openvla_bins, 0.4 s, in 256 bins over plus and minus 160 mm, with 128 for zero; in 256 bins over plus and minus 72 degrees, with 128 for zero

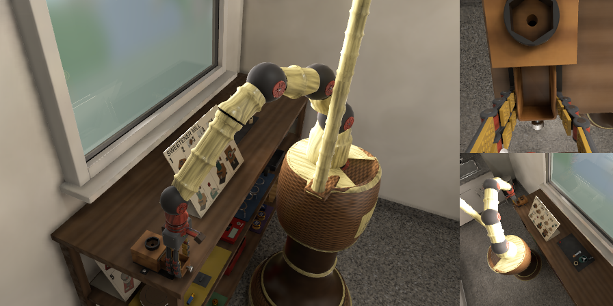R -161 358 1151, -3 81 58, 42 -52 74, 55. Base. Camera 1823, 4 -81 -58

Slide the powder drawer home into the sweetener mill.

116 125 133 128 128 128 87 128 128 128
